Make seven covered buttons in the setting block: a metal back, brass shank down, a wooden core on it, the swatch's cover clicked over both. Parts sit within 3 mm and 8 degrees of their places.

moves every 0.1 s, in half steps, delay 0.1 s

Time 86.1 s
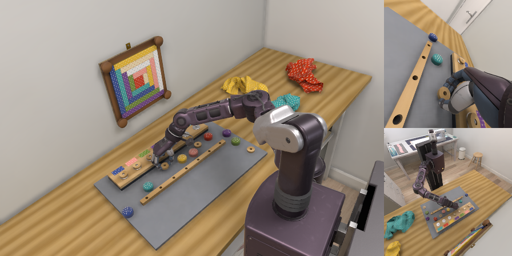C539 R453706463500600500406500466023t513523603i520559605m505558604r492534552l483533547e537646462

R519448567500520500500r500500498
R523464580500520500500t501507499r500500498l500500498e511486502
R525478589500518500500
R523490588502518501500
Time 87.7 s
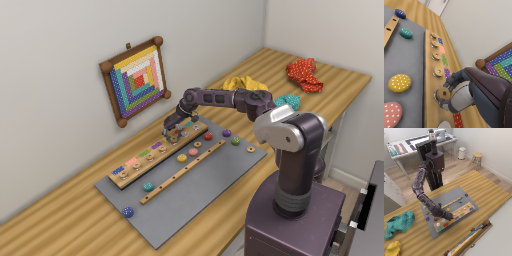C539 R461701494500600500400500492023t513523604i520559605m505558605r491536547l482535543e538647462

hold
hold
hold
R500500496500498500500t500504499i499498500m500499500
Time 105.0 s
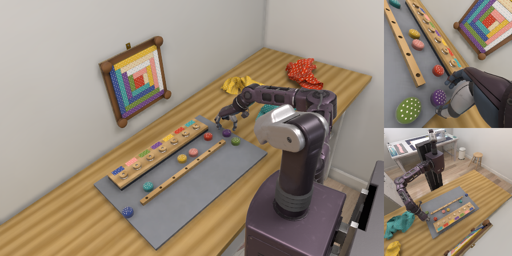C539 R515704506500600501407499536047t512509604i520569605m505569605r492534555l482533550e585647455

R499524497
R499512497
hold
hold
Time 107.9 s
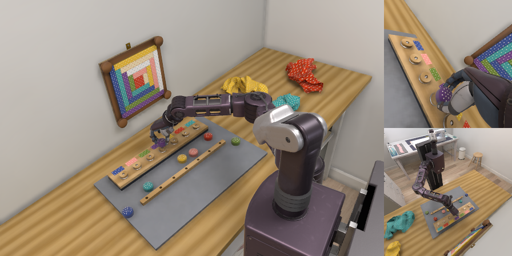C539 R449695482500600501408499540030t512517604i520559605m505560605r492535548l482534543e537646461

hold
hold
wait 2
R502498497
hold
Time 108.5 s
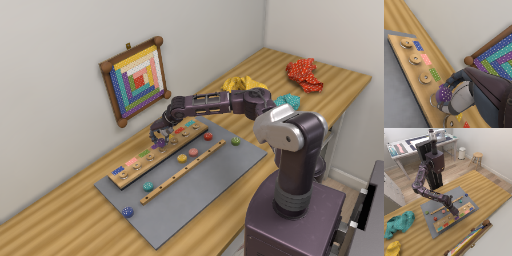C539 R449695482499600501408499540030t512517604i520559605m505560605r492535548l482534543e537644461

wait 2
R500512496
R500528496
R500532496
R499526497
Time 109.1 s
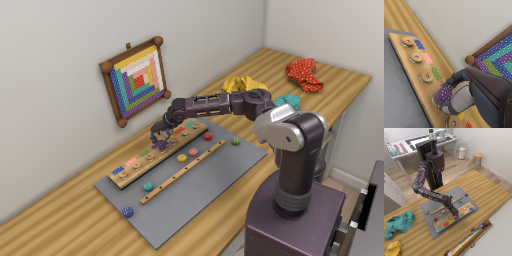C539 R449698482499600501408499540030t512517604i520559605m505560605r492535548l482534543e537645461

R499520497
R501518498
R501516498
R502516497
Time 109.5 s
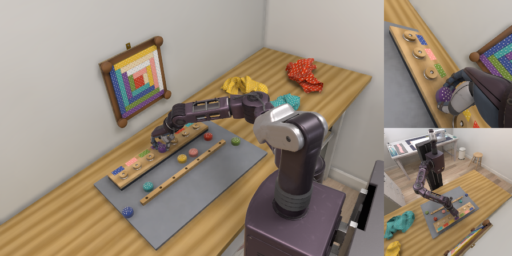C539 R449703482499600501408499540030t512517604i520559605m505560605r492535548l482534543e536648461

R502516497
R501514498
hold
hold
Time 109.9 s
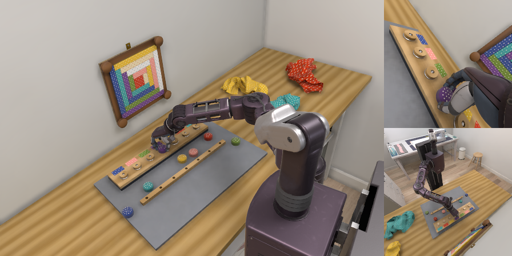C539 R449703482498600502408498540030t512517604i520559605m505560605r492535548l482534543e536648461

R501506498t501513498i499494499m500494499
R501500498t501500500i500500501m500499500
R501496498498502499500t500498500i500502500m500502500
R501492498t500496500i500504500m500504500
R502476497t500492499i500509499m500509499r500500502l500500501
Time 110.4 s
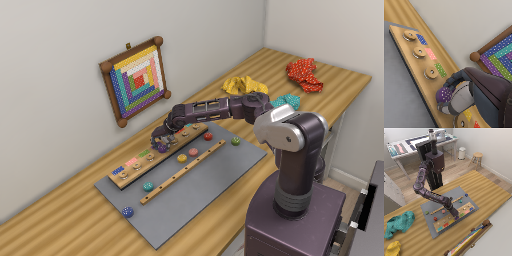C539 R449703482499600501409499540033t512515605i520560606m505562606r492535548l482534543e536648461

R506462494500498500500t500493500m500508500r500498503l500498502
R532466481500488500500t501496500m501504500r500499505l500499504e539478509
R560480468500476500500t501500500i500502500r500500503
R579498460500470500500r500500502l500500502
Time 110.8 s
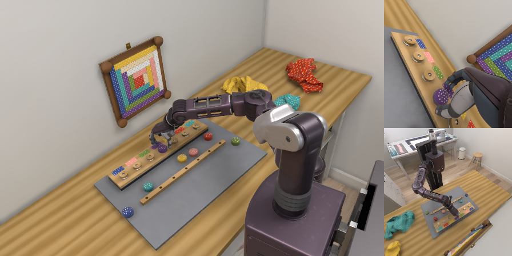C539 R451698481499600501407499538049t512508604i520569605m505570605r492533551l482533545e539645462

R577512459500470500500t500501500r500500502l500500501
R561524466500472500500l500500501
R542530476500476500500r500500502l500500501
R521522487498486499500l500500501
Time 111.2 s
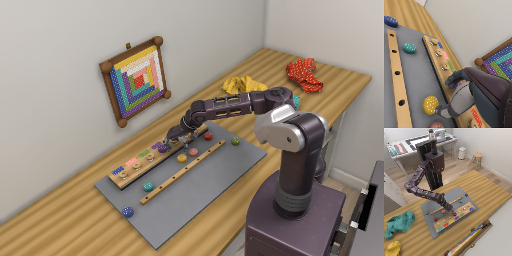C539 R466699474499600501402498518048t513509604i520569605m506569605r492533553l482533547e555646463

R506508494498494499500r500500501l500500501
Rr500500501l501500501
Rl501500501
hold
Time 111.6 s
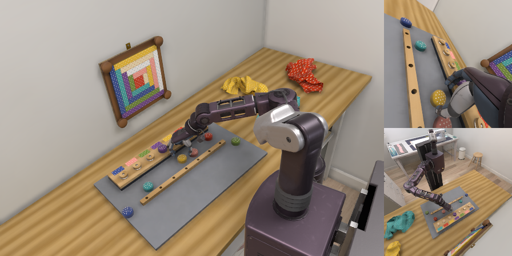C539 R469702472499600500401499512047t513509604i520569605m506569605r492533555l482533549e557647463

R501508498l500500501
R501524498
R499532497
R499528497
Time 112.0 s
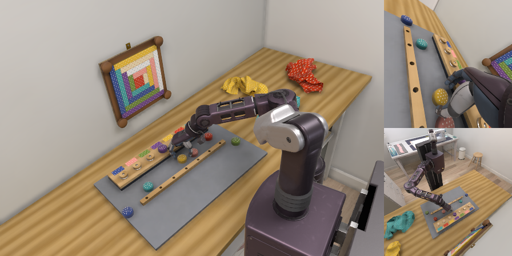C539 R469705472499600500401499512047t513509604i520569605m506569605r492533555l482533550e557648463

R499518497
hold
hold
hold
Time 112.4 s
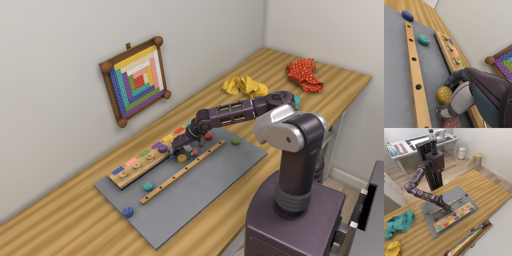C539 R469709472499600500401499512047t513509604i520569605m506569605r492533555l482533550e557649463

Rt500512500i500488500m500488500
R501498498500502500500
R501498498500504500500t500512500i500488500m500488500
R501498498500504500500t500502500i499500500m500498499
R499500497500504500500t501512497i499497499m499495497r500501498l500500499
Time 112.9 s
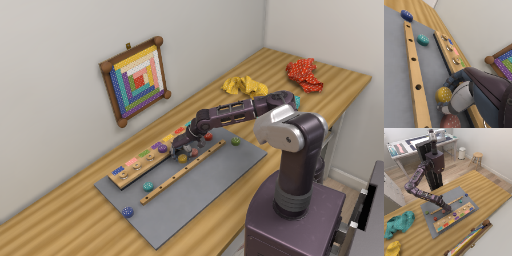C539 R469709472499600500401499513033t513516605i521560606m506561606r492533555l482533550e557649463

R499496497t502521494i498493498m499491496r500500497l501500498
R499476497501502498500t501517496i499494498m500492497
R499452502t501517496i499491498m500489497r500500498l501500498
R492438521500504500500t500516496r500500498l500500498
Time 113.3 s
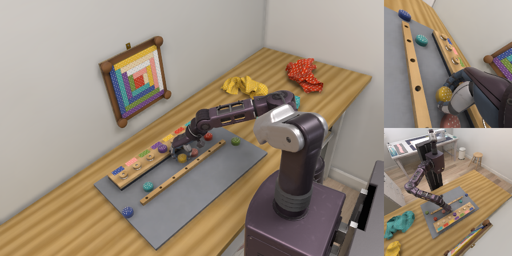C539 R469707472499600500401499515031t513518604i520561605m505562605r492533553l483533548e557649463

R484436544500506500500r500500498e485476503
R472450567500506500500m500490497r500500498l500500498e464482502
R468470579502506501500e452492502
R471492573502506501500t501520495m500489497r500500498l500501498e452502500
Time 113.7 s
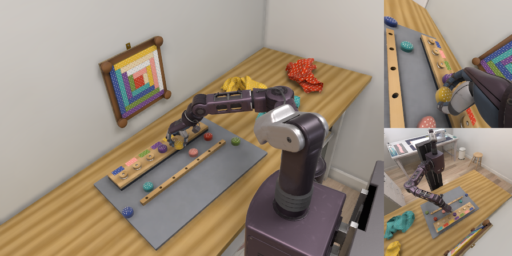C539 R466695481499600500402499518031t513517604i520560605m505561605r492533551l482533546e553645463

R479504555t501522494i499490498m500488496r500501498
R488506528t501524493i499489498m499487496l500501498
R496502507503502499500r500501499
R501498498t501520495i499491498m499488497r500501499l500501499
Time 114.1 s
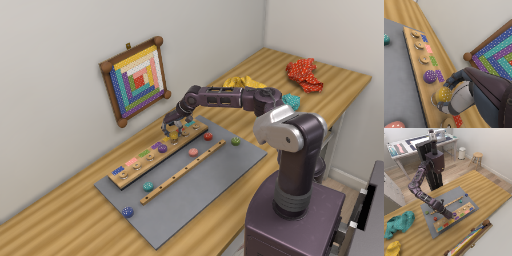C539 R461695493499600500402499521030t512517604i520559605m506561605r492534549l482534544e545645463

Rt501517496i499493498m500490497
hold
R499508497r499501499
R498522496
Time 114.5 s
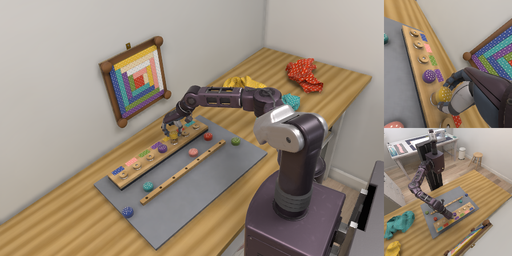C539 R461695493499600501402499522031t512517604i520559605m505561606r492535548l482535543e545645463

R498530496
R499528497
R500524496
R500518496
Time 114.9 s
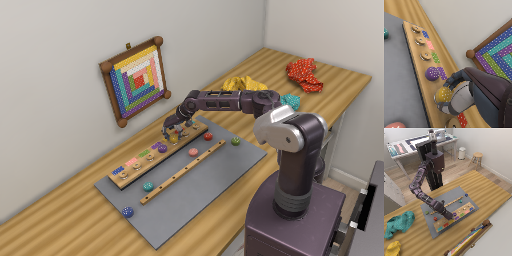C539 R461700493500600501402499522031t512517604i520559605m505561606r491536547l482535543e544648462

R502516497
R501516498
R501518498t501518496
R501516498498500499500t502521494i499491498m500489496
